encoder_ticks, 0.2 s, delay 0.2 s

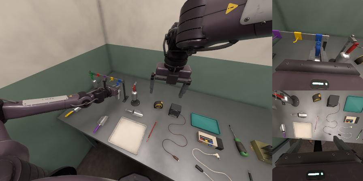R joints 163 4 -139 102 -34 64 -172, 442 -36 371, 0 0 -100, 0 -100 0, 110. L joints 85 74 -112 110 8 -26 88, 638 290 187, 93 -16 -34, -17 -99 0, 14. Torso joints 719. Base. Camera 137 22 637, 72 17 -67, 23 -97 0
3900,2096,464,3206,1663,2771,88,110,3020,2891,771,3297,2135,1754,3054,14,719,0,0,2048

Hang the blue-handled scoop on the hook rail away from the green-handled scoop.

3900,2097,464,3207,1663,2770,88,110,2936,2822,748,3216,2378,1780,2971,0,719,0,0,2048
